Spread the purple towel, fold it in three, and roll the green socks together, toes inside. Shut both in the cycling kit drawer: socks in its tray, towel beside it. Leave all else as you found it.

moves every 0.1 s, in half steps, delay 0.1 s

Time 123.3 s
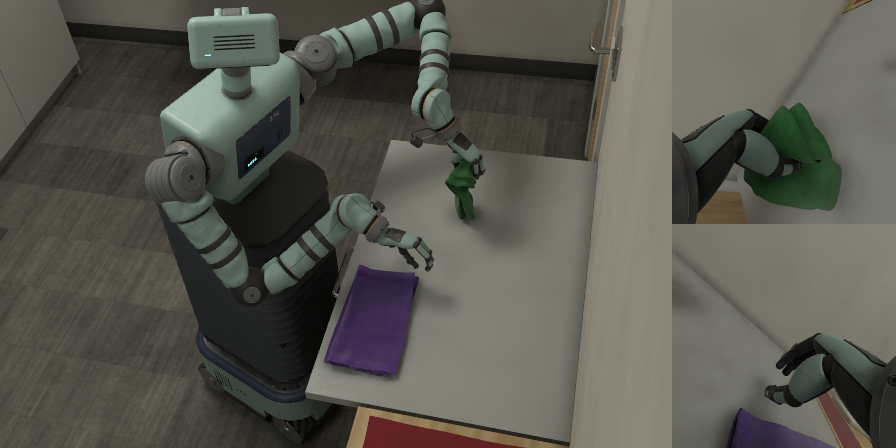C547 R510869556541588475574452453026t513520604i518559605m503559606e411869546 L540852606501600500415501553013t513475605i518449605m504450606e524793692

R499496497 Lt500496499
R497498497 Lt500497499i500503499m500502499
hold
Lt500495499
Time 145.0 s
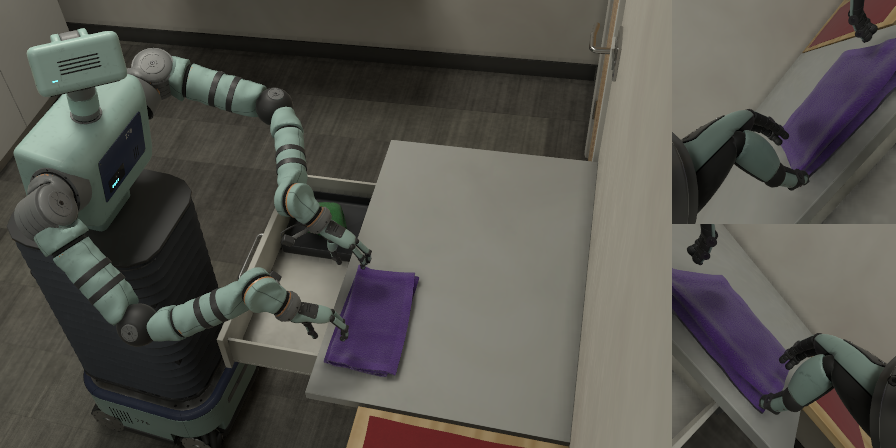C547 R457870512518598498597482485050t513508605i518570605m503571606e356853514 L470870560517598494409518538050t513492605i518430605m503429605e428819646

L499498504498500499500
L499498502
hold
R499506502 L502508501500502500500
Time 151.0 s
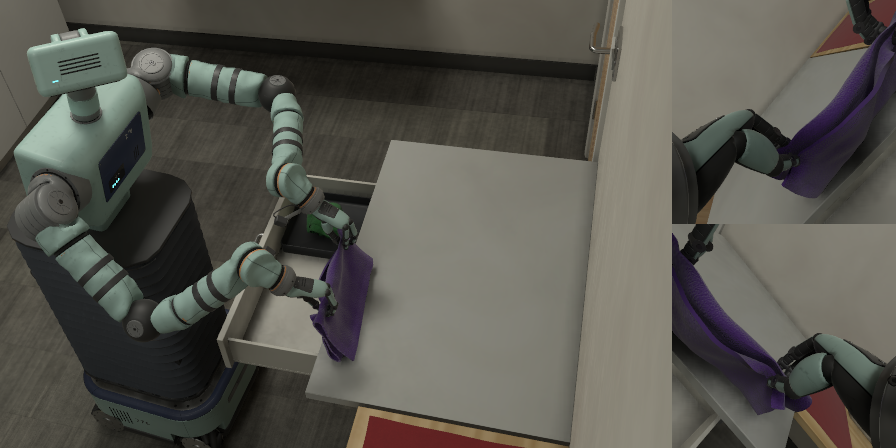C547 R455856520517598498598483487004t516531604i519547605m502547605e359851515 L466856566516598494408517536002t513471604i519457606m506456605e430814651

R469512578501500509500 L469512578504500508500e504496569
R472532571502500507500t501531483 L471530573504500508500
R479552554502500505500 L477554555504500508500
R486568535501500504500 L486572535
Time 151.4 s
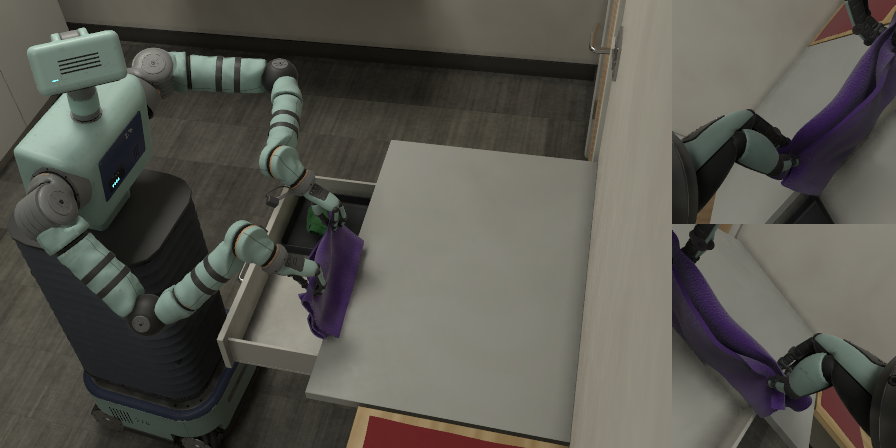C547 R448861537512599499598488487004t516531604i519547605m502547605e359856522 L460861582511599496408512536002t513471605i518457606m506456605e431813666

R490580516 L492580516
R492582504 L492582506501500503500
R487578502501500503500 L486580504501500503500e488540492
R480574504501500504500 L479574506501500503500
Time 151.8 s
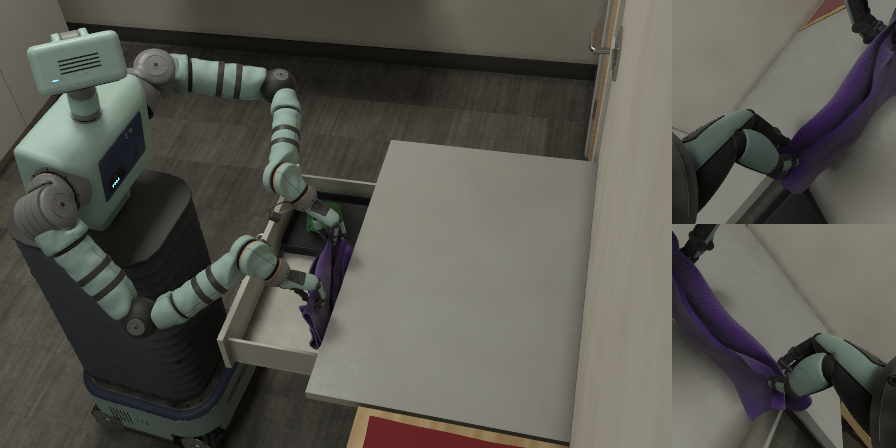C547 R447879540510600499599490487004t516531604i519547605m502547605e353862524 L458879586509600497407509536002t513471605i518458606m506456605e428823670

R470566507502498507500 L471566509502500505500
R463560509501498509500e472516497 L463562509504500508500
R461556510501500509500m502489495e473514499 L461556510503500510500
R460554512501500509500 L459552509503500510500
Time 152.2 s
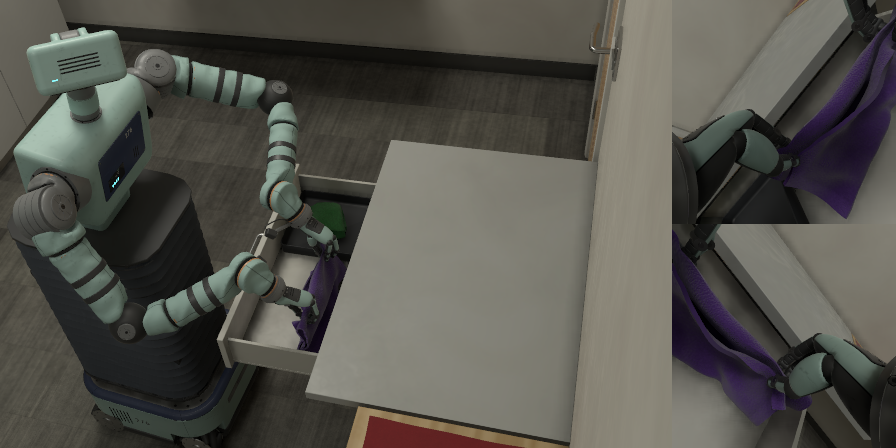C547 R439896542503600500599497487003t516531604i519547605m503547605e344867525 L450896588503600499407503536002t513471605i518458606m506456605e425833669

R460548512501500509500 L459546509503500510500
R461542510501500509500 L460542512503500510500
R461534510501500511500 L461536510504500508500
R462532512502500511500 L461532510504500508500e492514497
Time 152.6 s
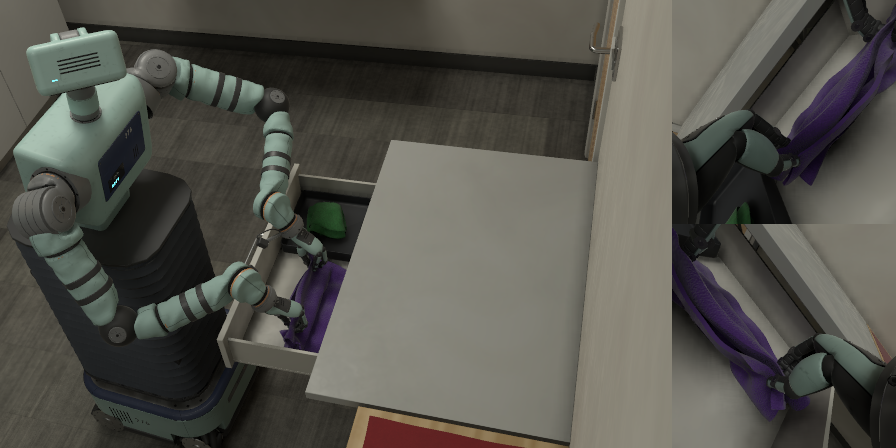C547 R431906544497600500599503487003t517530604i519547605m505546605e339869526 L442905590497600502407497536002t513471605i518458606m506456605e423837669

R463530510503500510500 L463530510503500510500
R466526507501500509500 L468526508501500509500
R480514504 L479514506
hold
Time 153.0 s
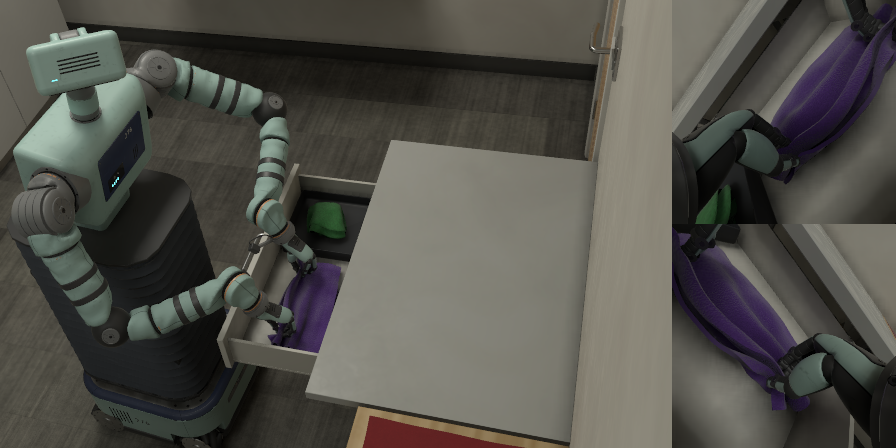C547 R424912546490600501599510487003t517530605i519547605m505546605e334872527 L435912592491600503407491536002t513471605i518458605m506456604e421841669

L498498499502500501500
L500498500
hold
R497498501
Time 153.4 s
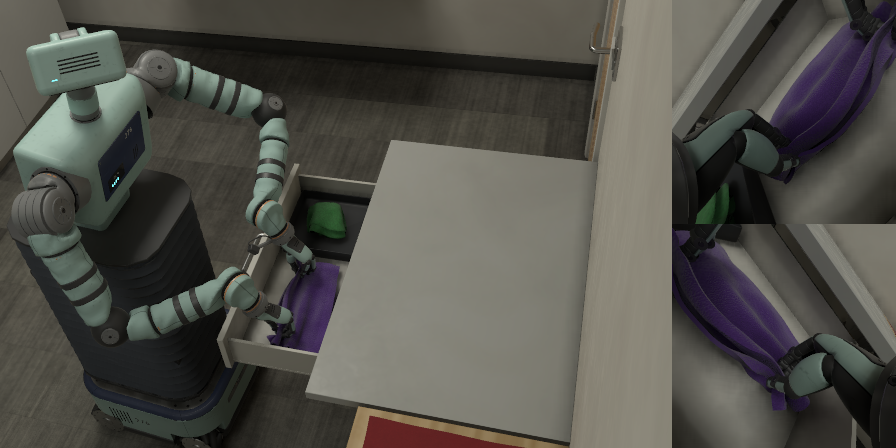C547 R423913546490600501599510487003t517530605i519546605m505546605e334872527 L435912592491599504407490536002t513471605i518458605m506456604e420841669

hold
hold
R500498500 L501496498
hold
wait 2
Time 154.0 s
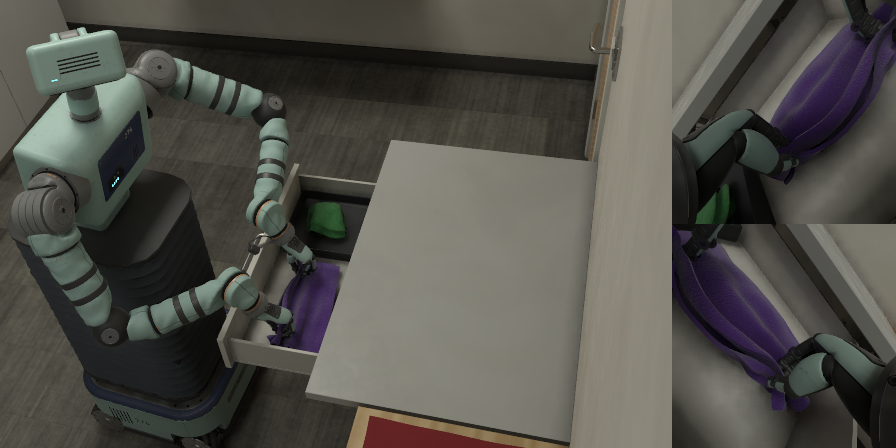C547 R423913546490600501599510487003t517530605i519547605m505546605e334872527 L435912591491599504407490536002t513471605i518458605m506456604e420841669

Rt500528487i498484493m499493496 L497498501t503471486i497520489m499506496
Rt497510496i498498499m499504499 Lt501488495i499503498m499495500
Rt497488500i501515501m499515500 Lt500510500i500482501m499485501
R498498499t497480500i502518501m500519501 Lt500518500i500477500m498482501
Rt497479500i503520500m500519500 Lt500521500i499476499m498483501
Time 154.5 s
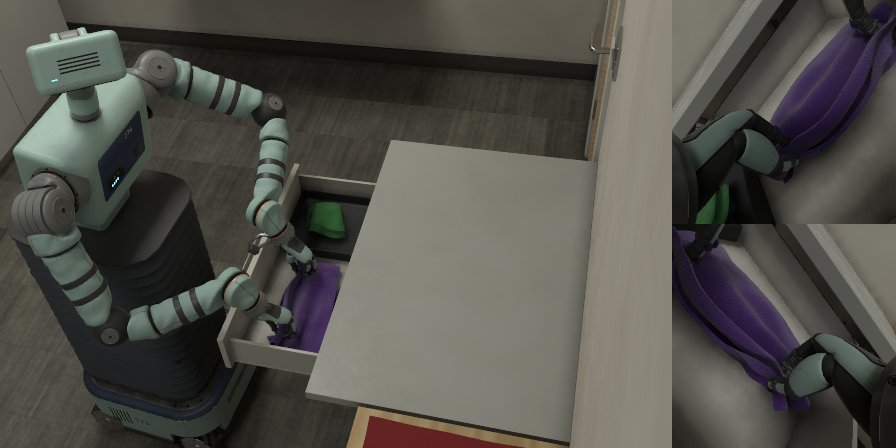C547 R423913546490600501599510487016t514526604i516554605m504555605e334872527 L435912591491599504407490536013t513474604i518449606m505447605e420841669

Rt499488500i501511500m500510500 Lt500512500i499487499m499487500
Rt500496500i501504500m500504500 Lm500493500
Li500498499m500498500
Rt500501500i500499500 Lt500499500i501500500
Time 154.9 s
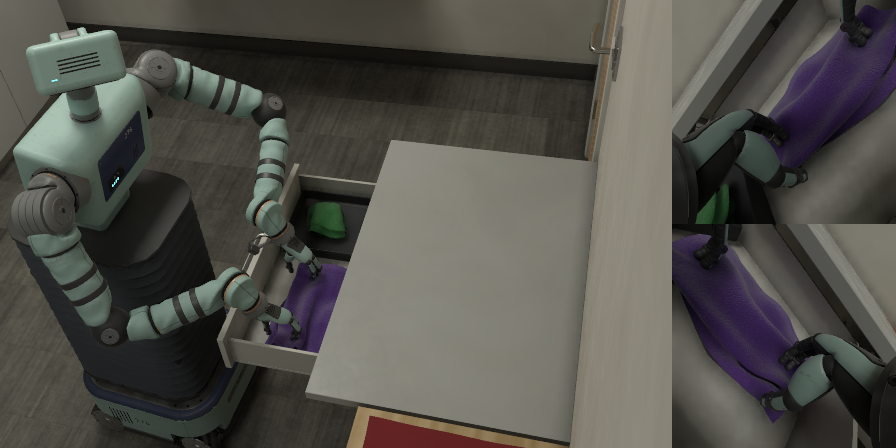C547 R423913546490599501599510487046t512510605i518569605m504568605e334872527 L435912591491599504407490536045t513490604i517432605m503433605e420841669

hold
R495488502 L496488501i500501500m500499500
R488474504 L489474502
R484456503 L484456505499500497500
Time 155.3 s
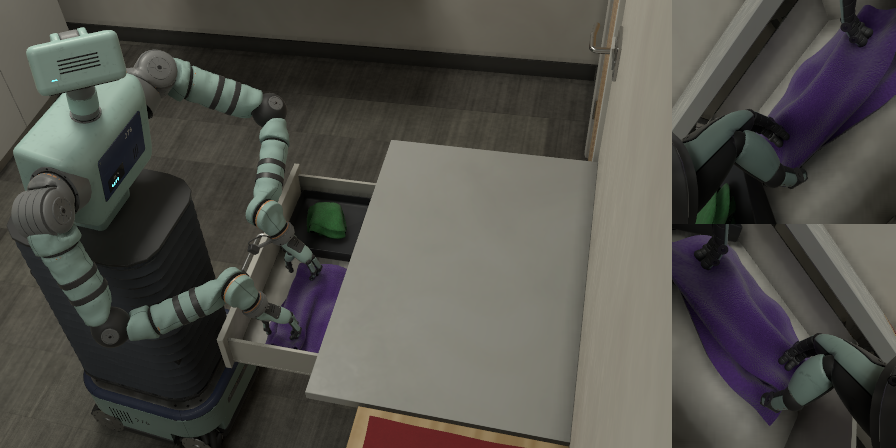C547 R423912546490599501599510487044t513511605i518568605m504568605e333872527 L435912591491599504407490536044t513489604i518432605m503433605e421841669

R486440504499500496500 L485440506498500495500
R490426503498500493500 L490426503498500495500e516468510
R493416502498500493500 L493416502498500493500e519460506
R492416504499500489500t500505500i500494500m500494500 L497412503497500490500e518462508
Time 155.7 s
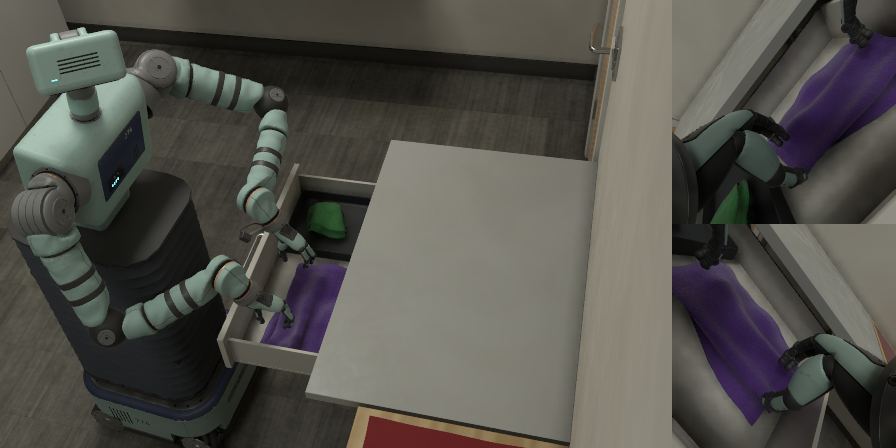C547 R421900546493600501599507487044t513511605i518568605m504568605e332872527 L432899592494600502407493536044t513489604i518433605m503432605e423836672

R487420506498500487500t500511500i500489500m500489500e501500496 L499412510497498490500e516462514
R471438511496500480500t500512500i500488500m500488500 L502420526497498490500
R451466519497500472500t500511500i500488500m500488500 L507432542498496489500
R437490529496498467500t500504500i500494500m500495500 L508444556498494489500
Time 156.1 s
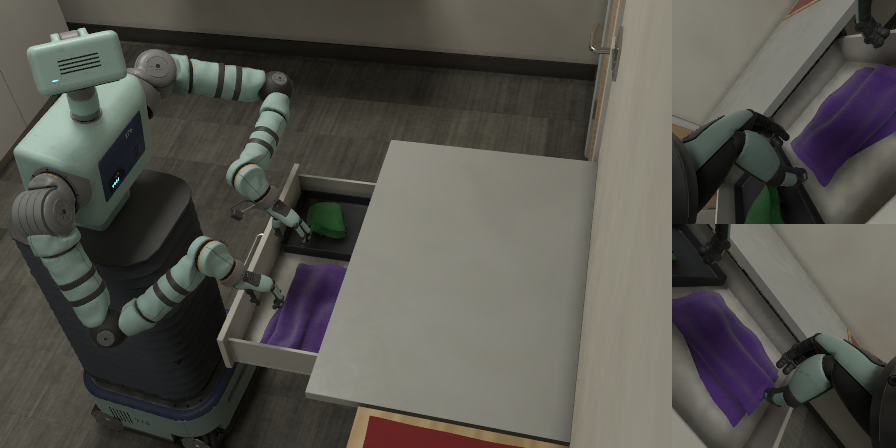C547 R418883548505600499599495487026t513519605i518558606m504559605e330873527 L433881595501600499407501535044t513489604i518433605m503432605e426828676

R430502531495498466500t500504500i500496500m500495500 L510450563497494490500
R430508531495498465500t500501500m500499500 L512456565497494490500
R431512529495498465500t501507498i500494498m500497499 L512458563498492489500
R431512529497498465500t500503500i500499500m500499500e389482496 L513460561498492489500e484460558
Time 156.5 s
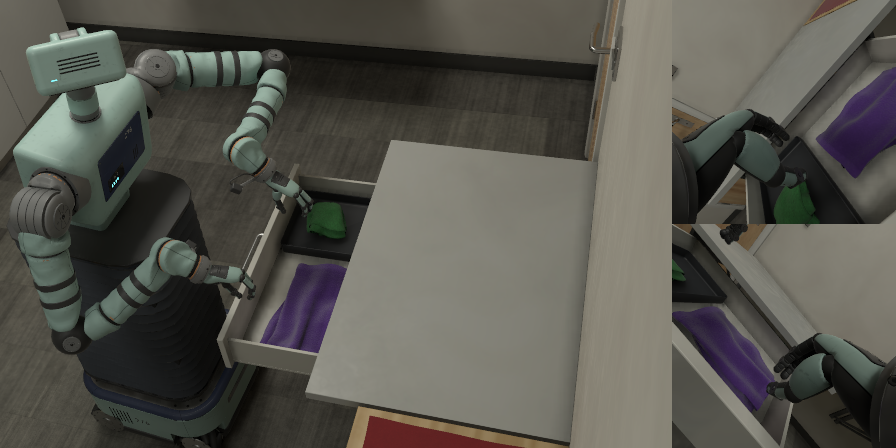C547 R402883555534594496593466489013t513525605i518551606m504551605e301874526 L436869610510599497405511530044t513489604i518433605m503432605e423819693

R430512531497498465500e391476505 L513458561498494489500
R437512529496498467500 L509462554499494491500
R450508523496498473500i500501500 L506470544498494493500
R467506516497498484500 L505480529499496496500
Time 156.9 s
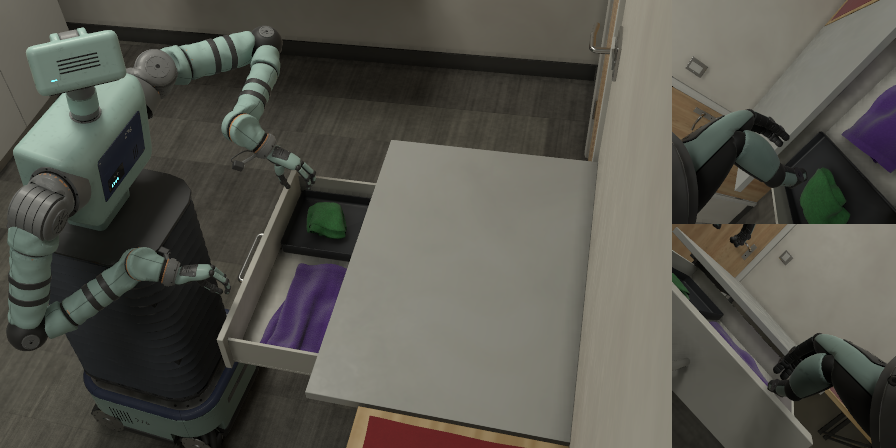C547 R389885561556583494582444491010t513528605i518550606m504551605e279869529 L438861622518598495405519525044t513489604i518433605m503432605e419810705

R485504507 L502490511
R496502501501498498500
hold
L498498499
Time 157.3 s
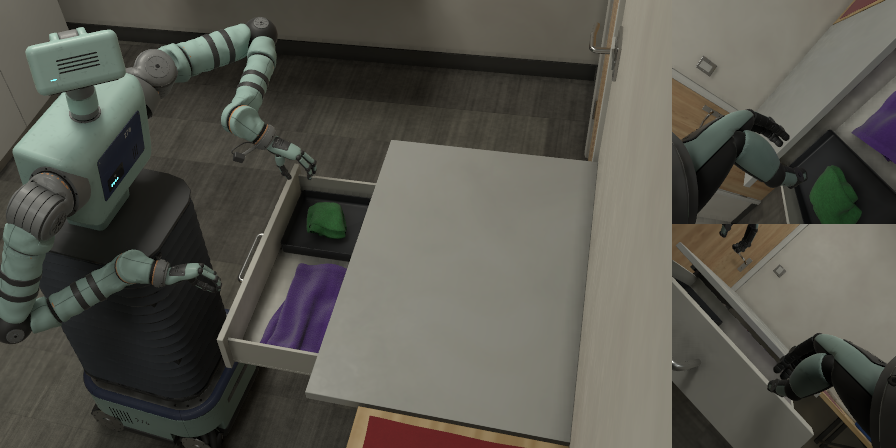C547 R386886562560580494579439492010t513528605i518551605m504551605e277868530 L439859625519598495405520524044t513489604i518433605m503432605e418809706

R501496496499502502500t500495500i500505500m500505500 L497500497500508500500t500495500i500505500m500505500
R509492492499502508500t500490500i500510500m500510500 L495508490499520502500
R515488488502500513500 L493516483501532504500t500495500m500505500
R518486485502500518500 L493522478500544506500t500496500i500504500m500505500
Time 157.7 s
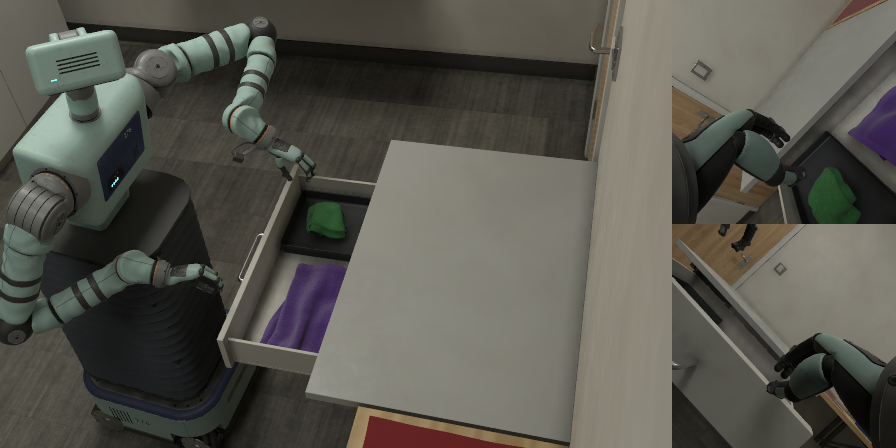C547 R387885561558581493581442491019t513524605i518555605m504555605e278868530 L439860624518598494407519531037t513486604i518436605m503435605e417809707

R519484481502500520500 L492524474499550508500t500496500i500504500m500505500
R521482482502500520500 L490524473499550508500t500501500i500499500m501500500
R521482482502502520500 L490524473499550508500t500492499i500504500m500502500
R520484484504502520500e554512491 L490526473499552508500t499499500i500501500m500501500
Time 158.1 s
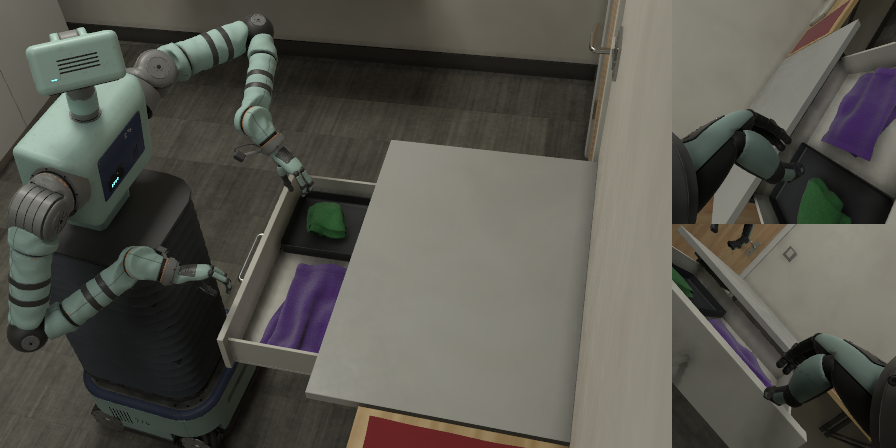C547 R392883557546589495588454491030t513518605i518561605m504560605e288871526 L437866618510599489423514562030t513482604i518440605m503440605e415808710

R520484484504500520500 L491524471499552508500t500494499i500504500m500503500
R521482482502500520500 L491524471499552508500t501485496i500510498m500506498e522480474
R519484481502502520500 L491526471499550508500t500501500i500500501m500500501
R519484481502502520500 L491524471500550506500i500497501m500498501
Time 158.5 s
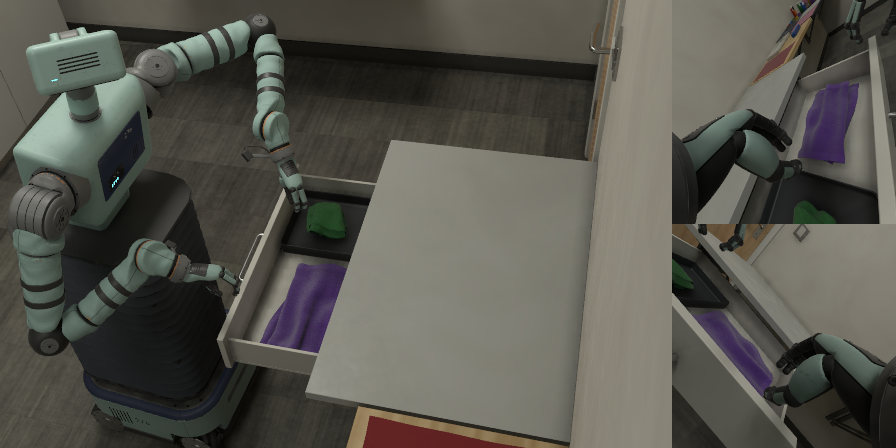C547 R396880554531595497594468489030t513518605i518561605m504561606e300873524 L435873612499599488452510587018t513475603i518445605m504443605e418806707

R521484482502500520500 L491524471500552506500t499509502m500497501
R521486482502500520500 L493524472500550506500
R527498482503502522500 L493532470500550506500
R539516479502502524500 L484546467500552506500
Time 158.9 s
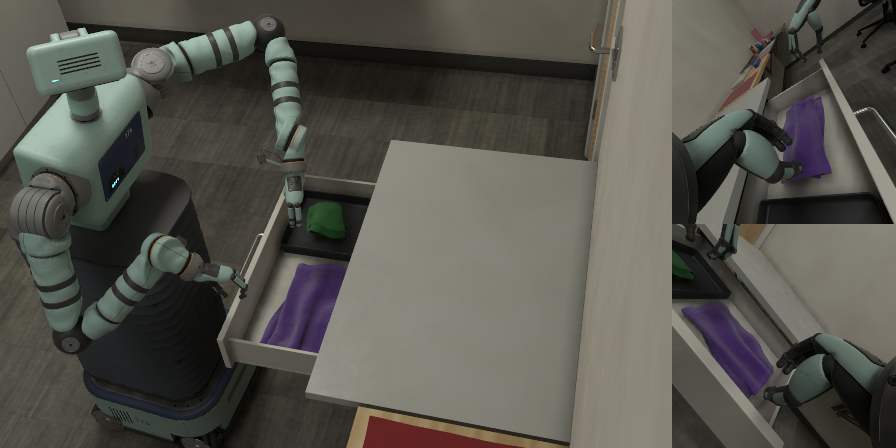C547 R401877549517599498598483488030t513518605i518561605m504561606e312875526 L434879606489599490487508599025t513479604i518442606m503441605e425801695

R549540479502500526500 L476560464499550508500
R558562478504500527500 L474572464500546506500
R556568477504502525500 L476570466498540506500
R547558480502502520500 L477560473499532504500
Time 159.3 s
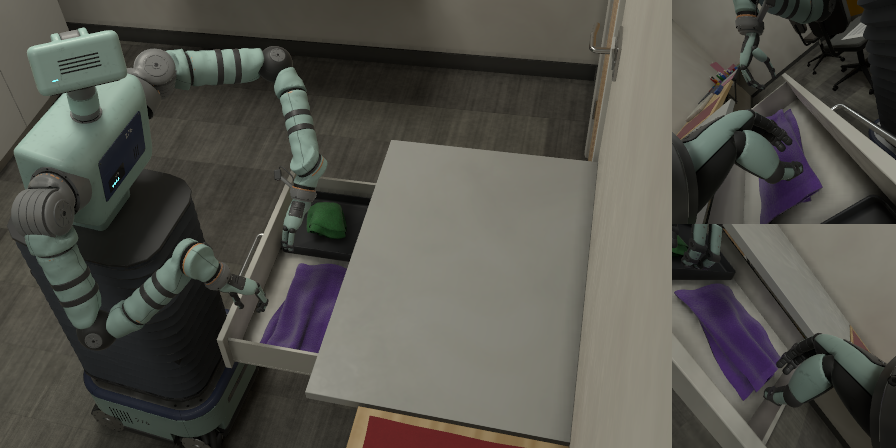C547 R413888544493600501599507488030t513518605i518561605m504561606e329873527 L429895597480598497528509596026t512480604i518442606m503441605e426824681

R530538487500500513500 L484538484499520502500
R512514496501500504500 L492514493500508500500
hold
hold
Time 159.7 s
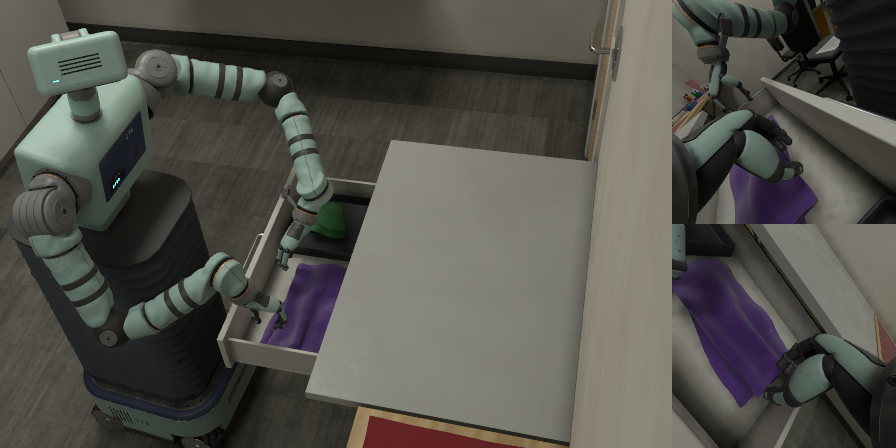C547 R418896542485599502598515487030t513518605i518561605m504561605e334872527 L427902594478597499540510591026t512480604i518442606m503441605e425829676

hold
R498498499
hold
R499498497
L497496501
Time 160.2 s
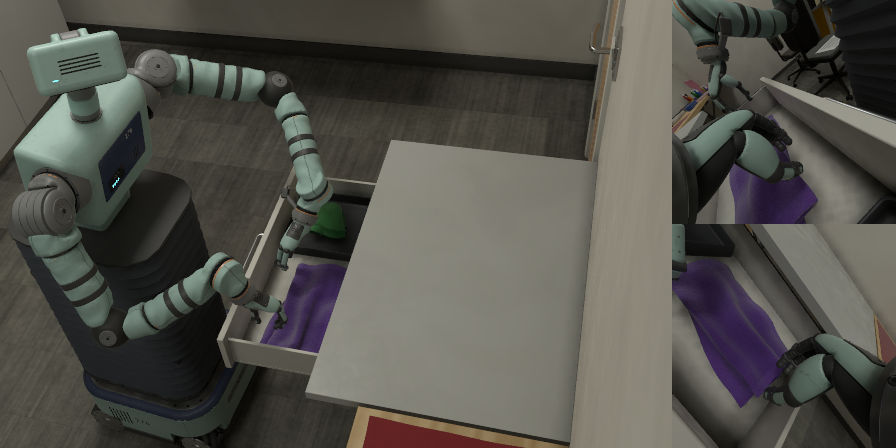C547 R418896542485599502598515487030t513518605i518561605m504561606e334872527 L426902594478598499540510591026t512480604i518442606m503441605e425829676

R500496500
hold
hold
L499520502e496510488
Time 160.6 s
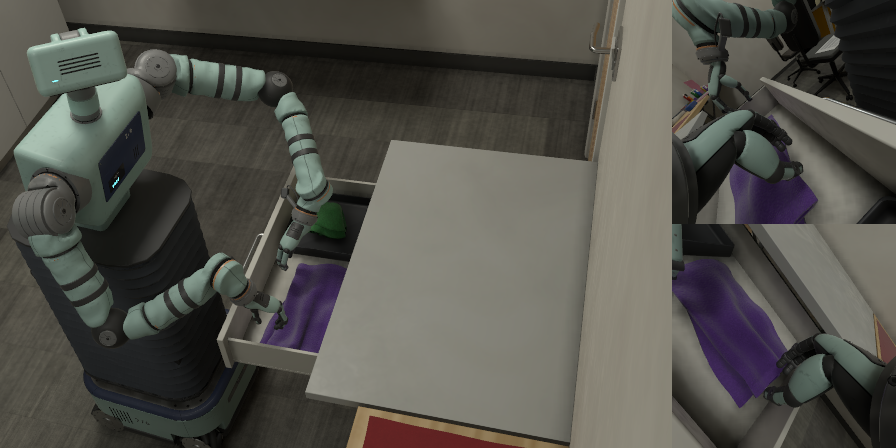C547 R418896542485599502598515487030t513518605i518561605m504561605e334872526 L426902594478598499540510591026t512480604i518442606m503441605e425829676

L499544504
L499554504
L501552503
L515532499
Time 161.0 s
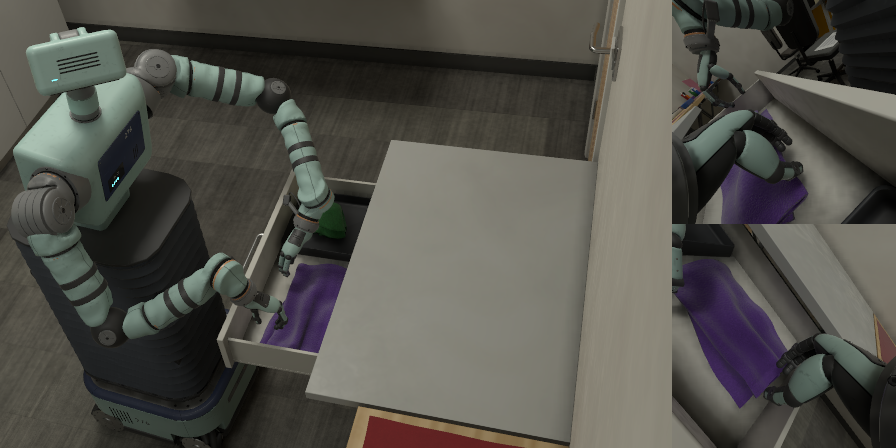C547 R418896542485599502598515487030t513518605i518561605m504561606e334871526 L426911595478597499540510591026t512480604i518442606m503441605e423834673

L529512495
L535500491
L537496491
L536496493
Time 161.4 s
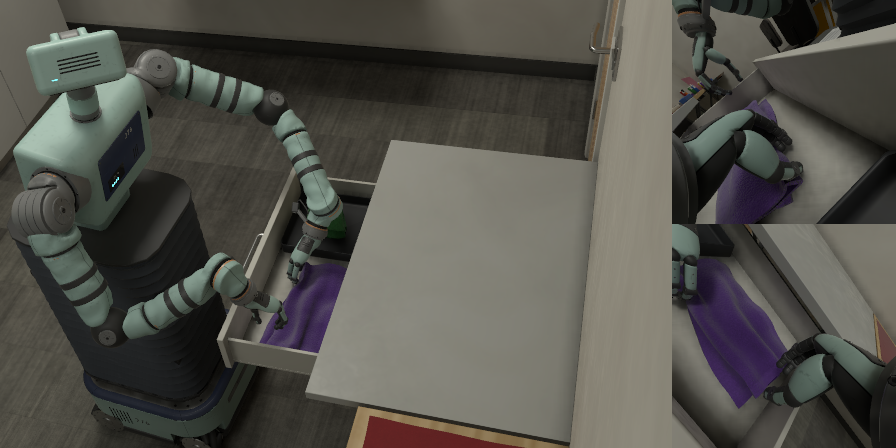C547 R418896542485599502598515487030t513518605i518561605m504561606e334871526 L432915594477597499540510591026t512480604i518442606m504441605e422839668

L532496492
L516496495
L504496499
hold
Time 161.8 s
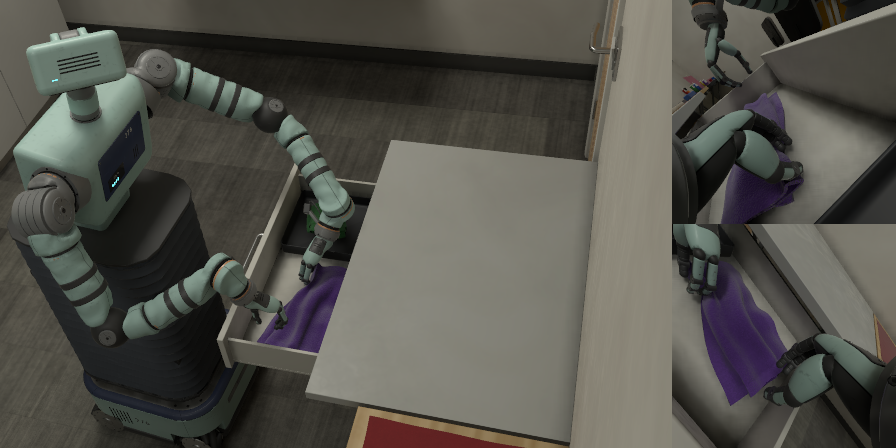C547 R418896542485599502598515487030t513518605i518561605m504561606e334871526 L439915592478597499540510591026t512480604i518442606m504441605e422839663

hold
L494474500t500502500i500497500m500498500
L489452501501498498500t500508500i500492500m500492500
R497500501499502502500 L490452503503484499500
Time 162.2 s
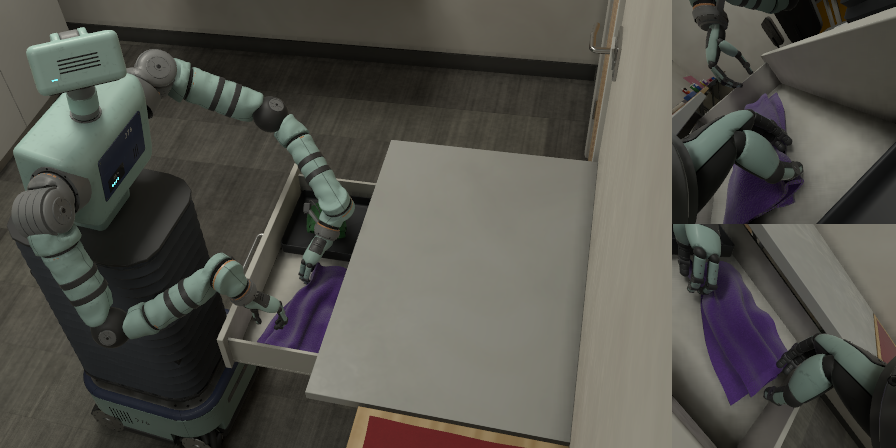C547 R418896542485599502598515487030t513518605i518561605m504561606e334872526 L439913592478598499540510591027t512480604i518441606m504441605e422838664

R499506504 L495462502503468497500
R500510506501504503500 L500478500504456495500
R501510504501504503500 L503494497506450494500
R499510504501504503500 L503500497506448494500e517454506
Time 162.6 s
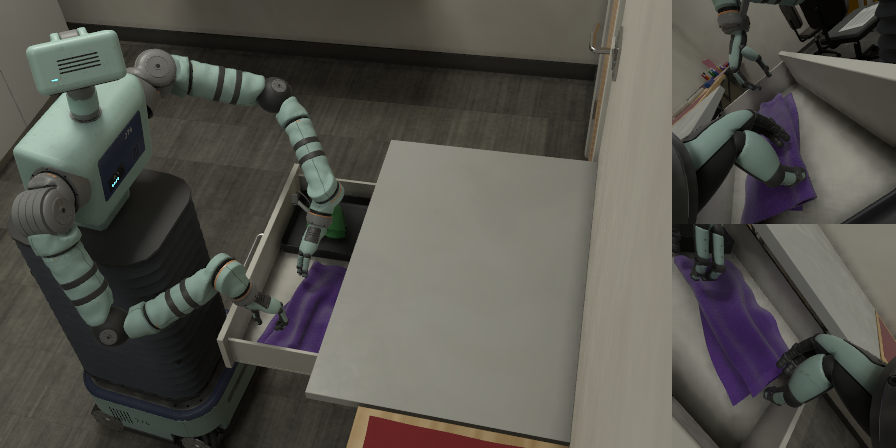C547 R418897542484599503598516485030t513518605i518561605m504561606e334872527 L438906592481598497519506598041t512488604i518434606m503433606e425831674

R499510504501504504500 L504500495504450493500
R499510504499504504500 L499498496504458495500
R499508502499504502500 L495496496503466499500e501498504
R499506502 L501496498503468497500e479558542
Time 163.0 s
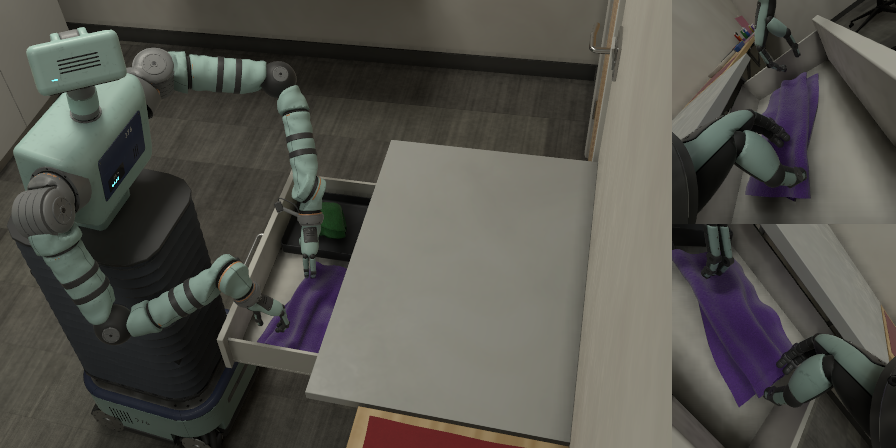C547 R419900543481598503597519482030t513518605i518561605m504561606e335872529 L439907591487599496483502599042t512488604i518434606m503433606e430817671

R500506506501502503500 L508500503504458493500
R500508506501504503500 L505500498504452493500
R501510504501504503500 L506500496504448493500
R499512502501504503500 L506500494506446494500
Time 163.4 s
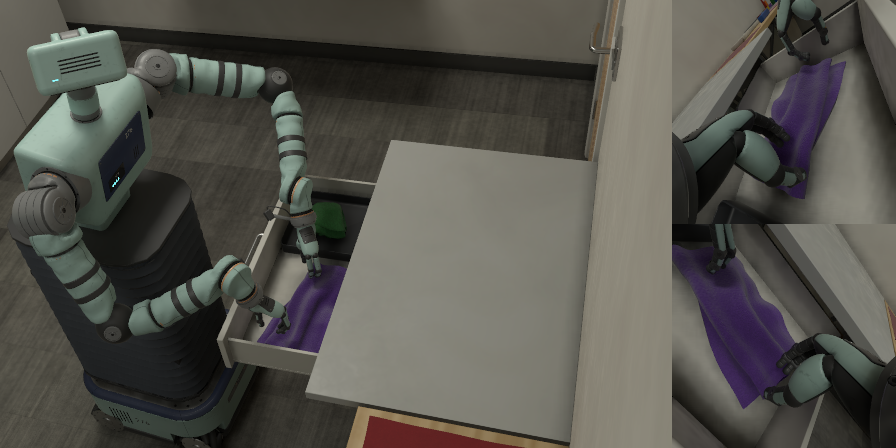C547 R419903544479598505596521480030t513518605i518561605m504561606e336872530 L440907591492600496451500587042t512488604i518434606m503433606e423833679

R499512504499504502500 L506500494506446494500
R501510504499504504500 L504500495505446491500
R501508504501504504500 L503500497505452491500
R499506504 L501498496504462495500e489524471
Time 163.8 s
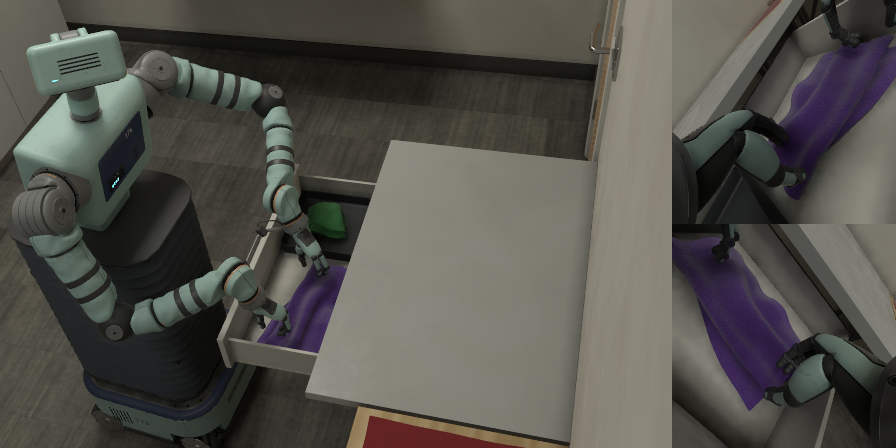C547 R419906545477597505595524477030t513518605i518561605m504561605e336873531 L442907590498600498423500564042t512488604i518434606m503433606e419841677

R499502502500502500500 L499498497503478497500
L498498499503492499500
hold
L498498499
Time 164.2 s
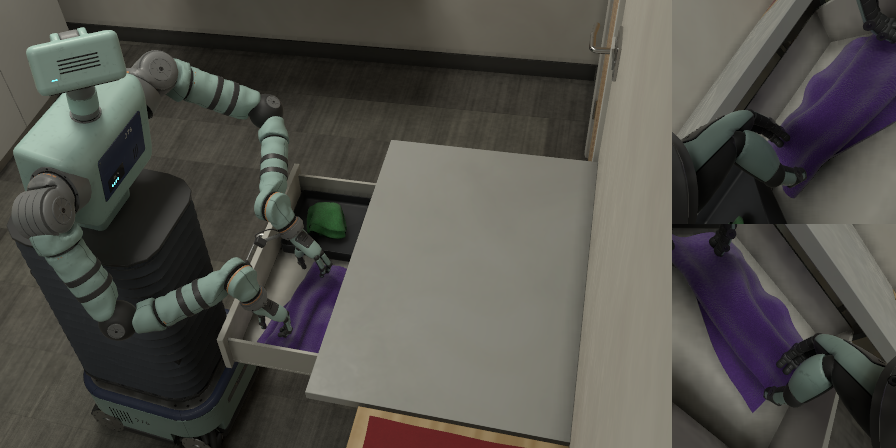C547 R419907545476597506594525476030t513518605i518561605m504561606e337873532 L443907589500600500412500548042t512488604i518434606m503433606e417845673

hold
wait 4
L494508504499494497500t500502500i500498500m500498500
L491518508498488495500
L489526507498488493500i500498500
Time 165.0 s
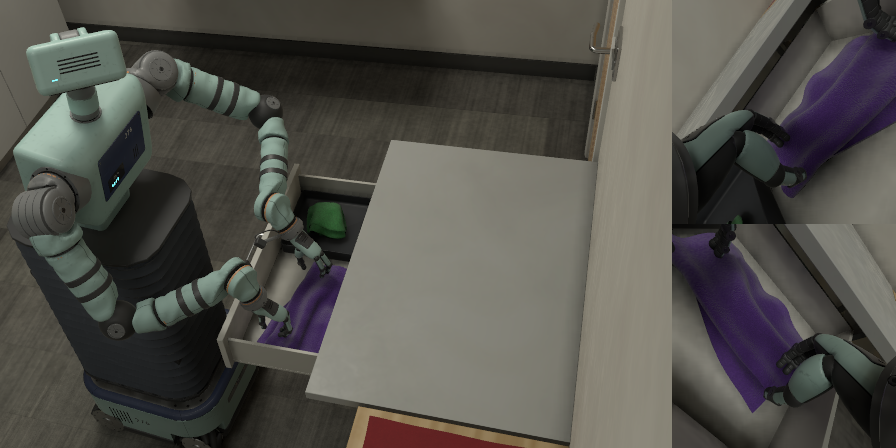C547 R419907545476597506594525476030t513518605i518561605m504561605e337872532 L442908589501600500411501547042t512488604i518433606m503433606e417846673

L490530505498488495500
L494528504
L499522502499498497500
L500514500
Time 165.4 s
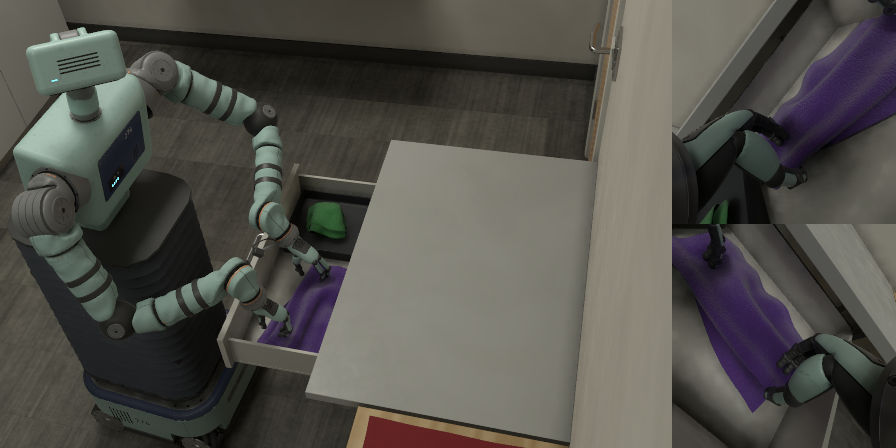C547 R419907545476597506594525476030t513518605i518561605m504561606e337872532 L441915590504600498408505539046t512490604i518431606m504431605e413851673

Lt500497500i500503500m500503500
Lt500494500i500505500m500505500
hold
Lt500495500i500505500
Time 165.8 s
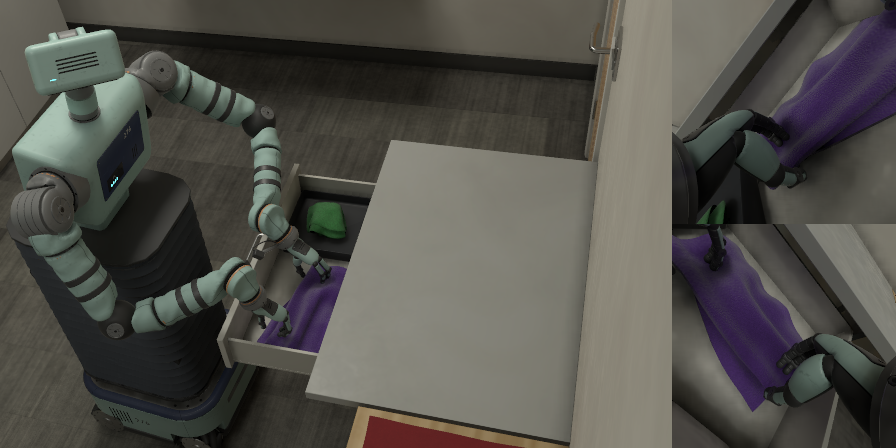C547 R419907545476597506594525476030t513518605i518561605m504561606e337872532 L442915590507600497408507539040t512486604i518433605m503433605e412852672

Lt500496500i500505500m500504501
Lt500496500i500505500m500504501
Lt500496500m500505500
Lt500496500i500505500m501500500
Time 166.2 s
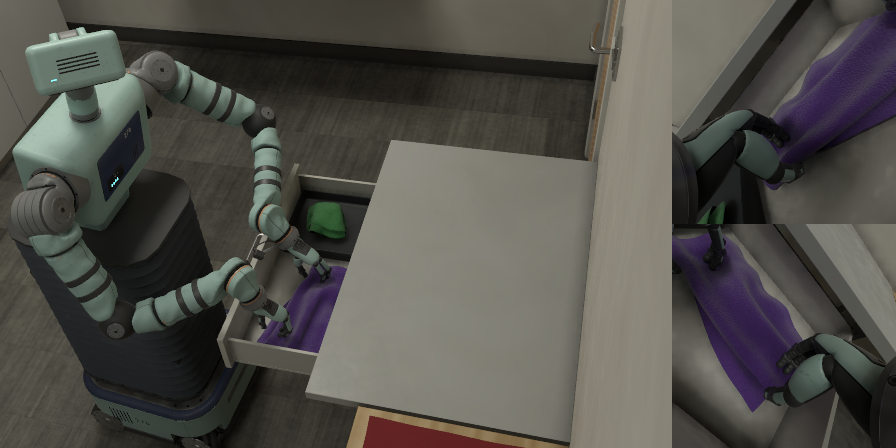C547 R419907545476597506594525476030t513518605i518561605m504561605e337872532 L442915590507600497408507539035t513482604i518435605m503434605e412852672

Lt500496500i500505500m500499500
Lt500496500i500506500
Lt500496500i500501500
hold
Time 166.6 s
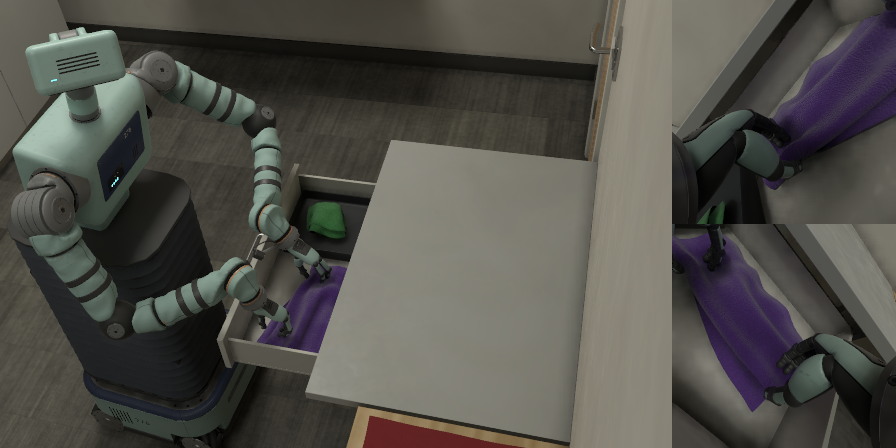C547 R419907545476597506594525476030t513518605i518561605m504561606e337872532 L442915590507600497408507539030t513477605i518436606m503434605e412852672

Lt500497500
Lt500496500
Li500501500
Lt500496500
Lt500496500
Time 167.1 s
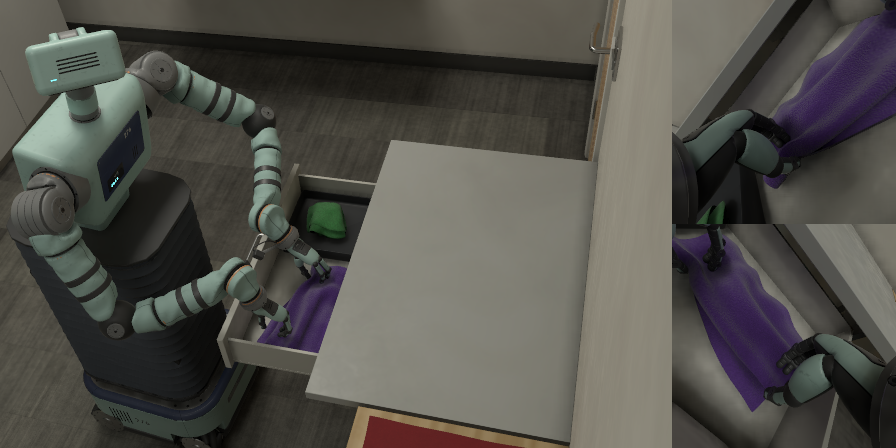C547 R419907545476597506594525476030t513518605i518561605m504561606e337872532 L442916590506600497408507539026t513473605i518435606m503434605e412852672

Lt500496500
Lt500496500
Lt500496500
Lt500496500
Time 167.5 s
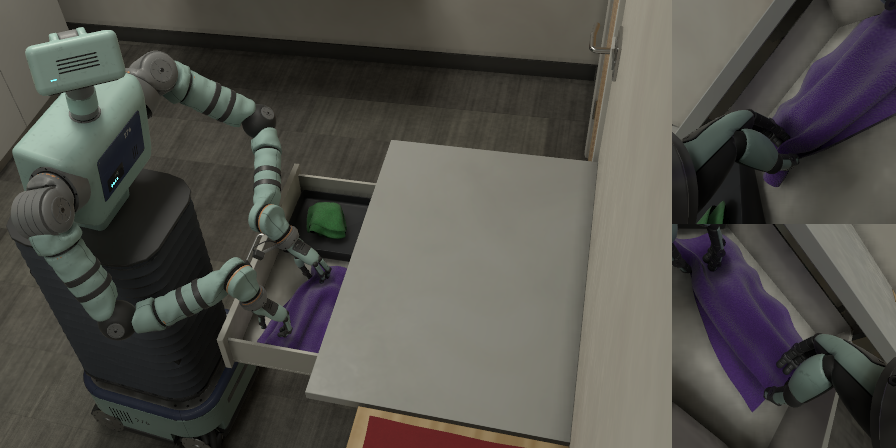C547 R419907545476597506594525476030t513518605i518561605m504561606e337872532 L442916590506600497408507539021t513468605i518435606m503434605e412852672

Lt500495500
Lt500495500
Lt500494500
Lt500493497i500505499m500502500
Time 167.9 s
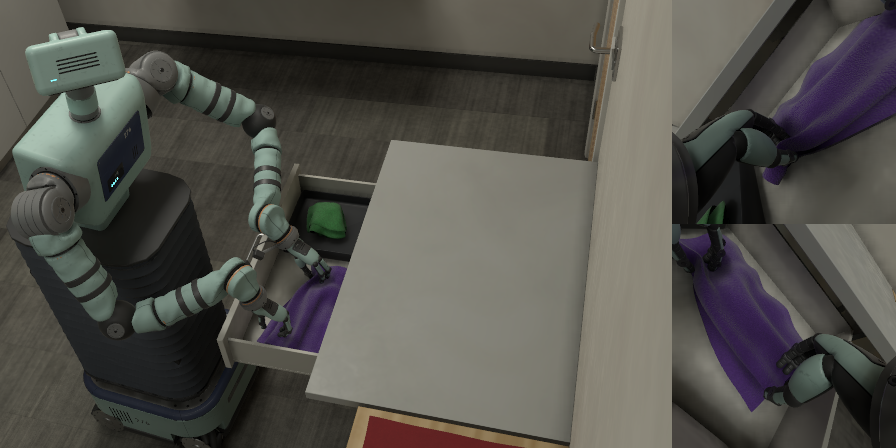C547 R419907545476597506594525476030t513518605i518561605m504561606e337872532 L442916590506600497408507539017t513464605i518435606m503434605e412852672

Lt502480492i500515497m500508499
Lt503472485i499522495m500512498
Lt504473485i499523494m500512498
L494504504502500505500t504475485
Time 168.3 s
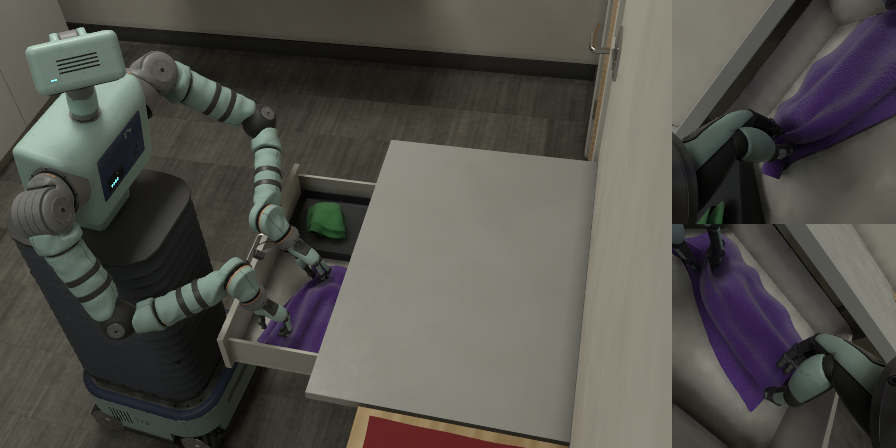C547 R419907545476597506594525476030t513518605i518561605m504561605e337872532 L442916590506600497408507539003t513454603i517438605m503439604e412852672

L490490505505500510500t504474484i500522493
L485478507506500515500m501509498
L478476507507500517500e515482501
L472482507508500520500
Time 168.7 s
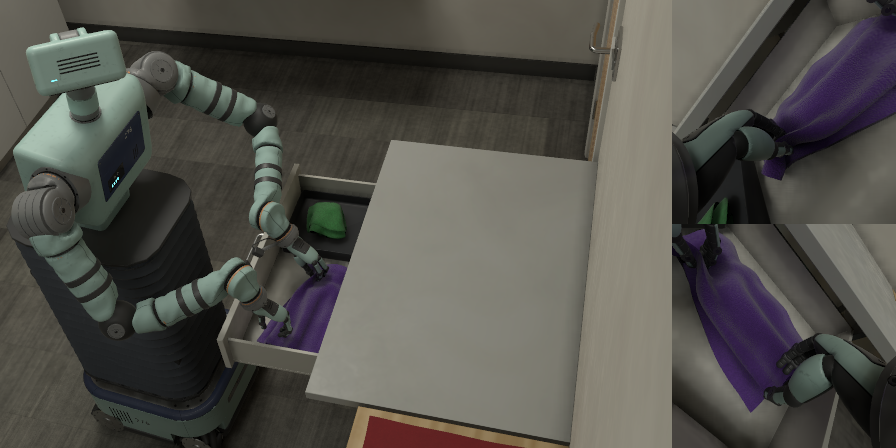C547 R419907545476597506594525476030t513518605i518561605m504561606e337873532 L440914591501600500408501539002t513454603i517439605m503440604e413851673

L471494509508500520500
L474502508507500515500
L485502506505500510500
hold
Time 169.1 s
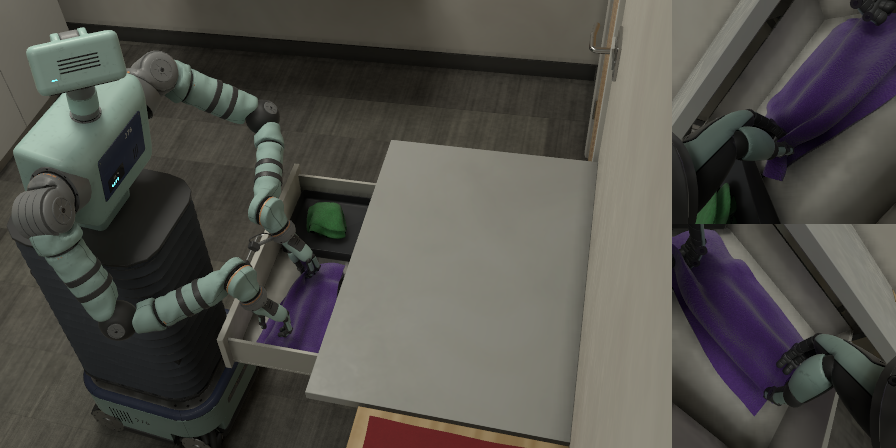C547 R419907545476597506594525476030t513518605i518561605m504561605e337873532 L433913593487599506409485538002t514455603i518440605m504441604e415849673

hold
hold
hold
L496502501501500503500
L494508500i499521494
